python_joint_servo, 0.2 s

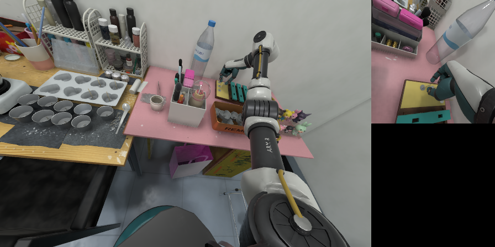R joints 83 58 48 59 -99 -52, 544 -653 79, 0 0 -100, 92 38 0, 6, tips 15 32 124, 15 61 125, 7 44 74, -9 40 66, -21 39 59. Torso joints 91. Base. Head -38 36. Camera 230 -59 429, 39 -49 -78, -57 -79 21
arm.servo_j([1.451, 1.008, 0.839, 1.035, -1.730, -0.905])
arm.gripper.move(0.006)
arm.move_thumb(0.015, 0.032, 0.124)
arm.move_index(0.015, 0.061, 0.125)
arm.move_middle(0.007, 0.044, 0.074)
arm.move_ring(-0.009, 0.040, 0.066)
arm.move_little(-0.021, 0.039, 0.059)
torso.move(0.091)
base.move(0.000, 0.000, 0.000)
head.move(-0.661, 0.628)

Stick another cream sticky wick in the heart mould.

arm.servo_j([1.407, 1.016, 0.853, 1.067, -1.705, -0.902])
arm.move_index(0.015, 0.062, 0.125)
arm.move_ring(-0.009, 0.040, 0.065)
arm.move_little(-0.021, 0.039, 0.060)
